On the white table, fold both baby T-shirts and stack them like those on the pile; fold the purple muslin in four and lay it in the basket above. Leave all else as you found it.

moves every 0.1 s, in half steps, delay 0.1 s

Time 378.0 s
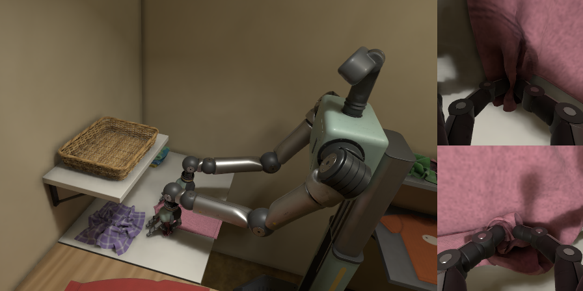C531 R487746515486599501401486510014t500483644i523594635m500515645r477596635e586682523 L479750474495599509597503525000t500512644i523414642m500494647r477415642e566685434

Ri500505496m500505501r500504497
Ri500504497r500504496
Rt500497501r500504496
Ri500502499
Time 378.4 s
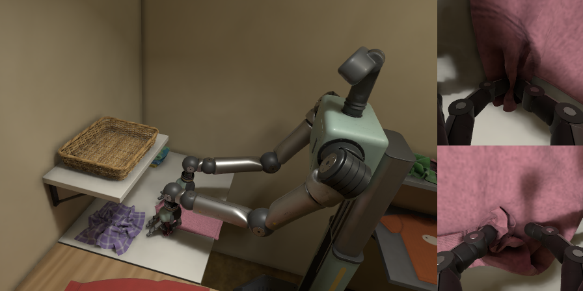C531 R487746515486599501401486510030t500475645i523601630m500523647r477600632e586682523 L479750474495599509597503525000t500512644i523414642m500494647r477415642e566685434

R502496499
R502494499
R503494501t500499500
R503494501
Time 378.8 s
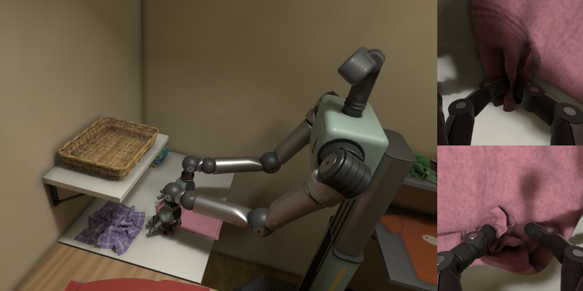C531 R487746515486599501401486510032t500474645i523603629m500523647r477602629e586682523 L479750474495599509597503525000t500512644i523414642m500494647r477415642e566685434

R503494501t500501500
hold
hold
R507478505501502502500
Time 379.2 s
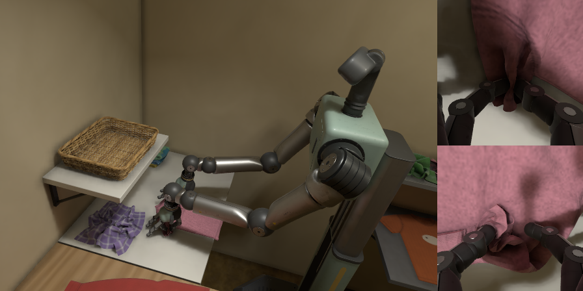C531 R487745515486599501401486510031t500474645i523603629m500523647r477602629e586682523 L479750474495599509597503525000t500512644i523414642m500494647r477415642e566685434

R513458511502504503500
R517452513500504504500
R518454515500506504500
R519462526502508503500
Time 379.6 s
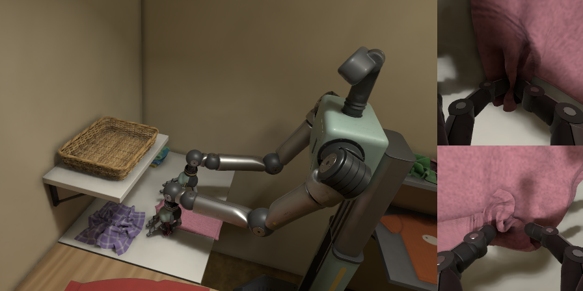C531 R490737518483599502402483513031t500475645i523602629m500523647r477602629e590685525 L479750474495599509597503525000t500512644i523414642m500494647r477415642e566685434

R523470540502508503500
R524476546501508502500 L502500499
R524476546501508502500
R523476544501510502500
